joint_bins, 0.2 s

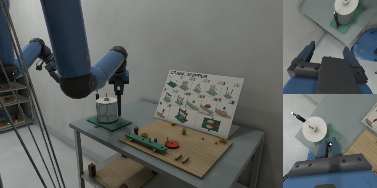R joints -24 2 104 12 -79 158, 490 18 190, 34 37 -87, 74 -68 -1, 17. L joints 42 -12 125 34 -99 -99, 393 328 234, 50 -30 -81, -83 -44 -35, 94. Torso joints 845. Base. Camera -196 -710 453, 74 62 -27, 65 -76 0

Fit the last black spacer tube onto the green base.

128 126 110 129 147 124 0 128 128 128 128 128 128 255 128 128 128 128
